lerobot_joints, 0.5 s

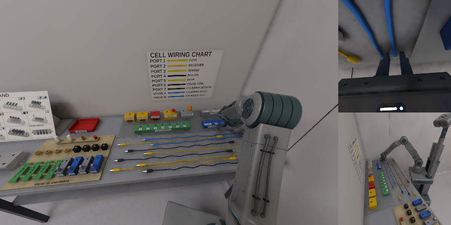R joints 5 33 5 100 -62 48 -67, 630 -158 20, 22 -63 -74, 94 33 0, 20. Torso joints 373. Base. Head 14 37. Camera 8 172 579, 77 20 -61, 25 -97 0
{"j1.pos": 5.4, "j2.pos": 33.4, "j3.pos": 4.6, "j4.pos": 100.3, "j5.pos": -61.7, "j6.pos": 48.0, "j7.pos": -67.1, "grip.pos": 19, "t1.pos": 373.3, "forward.pos": 0.0, "left.pos": 0.0, "turn_left.pos": 0.0, "pan.pos": 14.4, "tilt.pos": 37.3}

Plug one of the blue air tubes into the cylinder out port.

{"j1.pos": 5.2, "j2.pos": 33.7, "j3.pos": 4.4, "j4.pos": 100.4, "j5.pos": -62.0, "j6.pos": 47.7, "j7.pos": -66.6, "grip.pos": 19, "t1.pos": 373.3, "forward.pos": -0.1, "left.pos": 0.0, "turn_left.pos": 0.0, "pan.pos": 14.4, "tilt.pos": 37.4}
